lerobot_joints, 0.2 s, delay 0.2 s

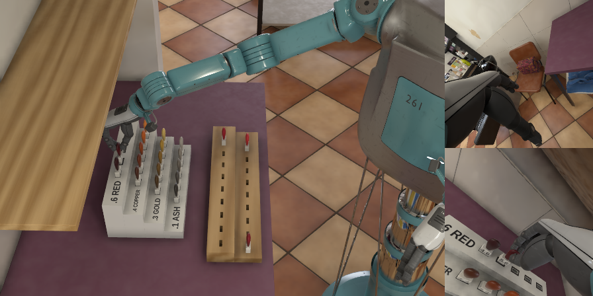R joints 45 45 -24 52 19 -60 46, 554 -611 185, 3 -7 -100, 63 -77 8, 5, tips 15 36 124, 24 56 125, 7 57 125. L joints 28 33 -36 140 20 -110 51, 373 170 269, 0 0 -100, -100 0 0, 96, tips 15 12 123, 21 -106 124, 4 -106 125. Torso joints 478. Base. Camera 1169 433 1247, -51 -54 -67, -72 69 0
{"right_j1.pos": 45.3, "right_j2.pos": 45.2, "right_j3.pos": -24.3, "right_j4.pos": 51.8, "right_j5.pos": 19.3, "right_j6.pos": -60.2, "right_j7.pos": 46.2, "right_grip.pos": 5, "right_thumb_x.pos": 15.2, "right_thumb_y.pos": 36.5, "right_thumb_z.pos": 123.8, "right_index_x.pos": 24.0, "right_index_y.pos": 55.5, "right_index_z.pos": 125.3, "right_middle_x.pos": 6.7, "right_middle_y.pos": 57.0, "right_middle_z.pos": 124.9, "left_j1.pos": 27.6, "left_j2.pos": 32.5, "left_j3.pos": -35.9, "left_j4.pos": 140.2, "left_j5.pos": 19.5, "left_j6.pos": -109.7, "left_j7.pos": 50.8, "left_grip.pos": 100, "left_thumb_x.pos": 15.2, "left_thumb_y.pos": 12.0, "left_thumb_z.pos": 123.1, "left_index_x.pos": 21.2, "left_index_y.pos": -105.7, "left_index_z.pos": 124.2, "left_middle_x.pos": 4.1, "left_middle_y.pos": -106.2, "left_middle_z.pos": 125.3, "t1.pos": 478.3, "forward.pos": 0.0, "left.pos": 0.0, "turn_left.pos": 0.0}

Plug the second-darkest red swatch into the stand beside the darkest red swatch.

{"right_j1.pos": 43.4, "right_j2.pos": 44.8, "right_j3.pos": -24.5, "right_j4.pos": 51.6, "right_j5.pos": 18.0, "right_j6.pos": -57.7, "right_j7.pos": 47.6, "right_grip.pos": 0, "right_thumb_x.pos": 18.2, "right_thumb_y.pos": 55.5, "right_thumb_z.pos": 115.8, "right_index_x.pos": 22.0, "right_index_y.pos": 45.5, "right_index_z.pos": 121.3, "right_middle_x.pos": 5.7, "right_middle_y.pos": 48.0, "right_middle_z.pos": 119.9, "left_j1.pos": 27.9, "left_j2.pos": 32.3, "left_j3.pos": -36.1, "left_j4.pos": 139.9, "left_j5.pos": 19.4, "left_j6.pos": -109.8, "left_j7.pos": 50.8, "left_grip.pos": 100, "left_thumb_x.pos": 15.2, "left_thumb_y.pos": 12.0, "left_thumb_z.pos": 123.1, "left_index_x.pos": 21.2, "left_index_y.pos": -105.7, "left_index_z.pos": 124.2, "left_middle_x.pos": 4.1, "left_middle_y.pos": -106.2, "left_middle_z.pos": 125.3, "t1.pos": 478.1, "forward.pos": -0.1, "left.pos": 0.0, "turn_left.pos": 0.0}
